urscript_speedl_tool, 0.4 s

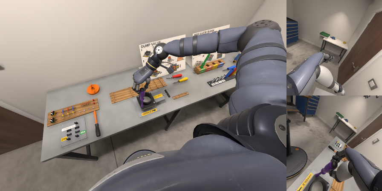R -7 490 348, -3 99 -10, -87 -8 -49, 20, tips 15 29 124, 24 65 125, 6 63 125, -11 43 56, -22 42 51. L -506 155 99, -65 54 53, 63 0 78, 96, tips 15 12 123, 21 -106 124, 4 -106 125, -13 -107 122, -28 -104 102. Base. Head -22 57. Camera 1617, 0 84 54, 100 0 0

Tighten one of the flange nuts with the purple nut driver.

speedl(in_tool([0.000, -0.003, 0.003, -0.07, -0.11, 1.17]), a=5) # right
rq_move(240) # right
set_thumb([0.000, 0.000, 0.000]) # right
set_index([0.000, 0.000, 0.000]) # right
set_middle([0.000, 0.000, 0.000]) # right
set_ring([0.000, 0.000, 0.000]) # right
set_little([0.000, 0.000, 0.000]) # right
speedl(in_tool([0.000, 0.000, 0.000, 0.00, 0.00, 0.00]), a=5) # left
rq_move(0) # left
set_thumb([0.000, 0.000, 0.000]) # left
set_index([0.000, 0.000, 0.000]) # left
set_middle([0.000, 0.000, 0.000]) # left
set_ring([0.000, 0.000, 0.000]) # left
set_little([0.000, 0.000, 0.000]) # left
set_base([0.000, 0.000, 0.000])
set_head([0.00, 0.00])
